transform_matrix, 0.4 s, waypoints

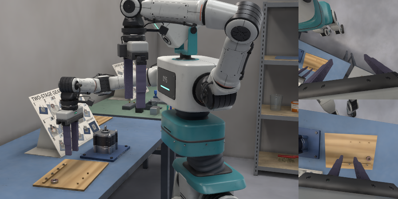R 484 -139 948, -1 0 -100, 57 82 -1, 42. L 337 284 1225, 0 0 -100, 0 100 0, 128. Base. Camera 610 1371 1450, -27 -94 -20, -96 28 0
right matrix: -0.821 0.571 -0.010 0.484 0.571 0.821 -0.002 -0.139 0.007 -0.007 -1.000 0.948; gripper: 0.042
left matrix: -1.000 0.000 0.001 0.337 0.000 1.000 0.001 0.284 -0.001 0.001 -1.000 1.225; gripper: 0.128
base: 0.000 0.000 0.000

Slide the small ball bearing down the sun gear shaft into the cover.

right matrix: -0.821 0.570 0.002 0.557 0.570 0.821 0.002 -0.051 0.000 0.003 -1.000 0.907
left matrix: -1.000 0.000 0.000 0.337 0.000 1.000 0.000 0.284 0.000 0.000 -1.000 1.225
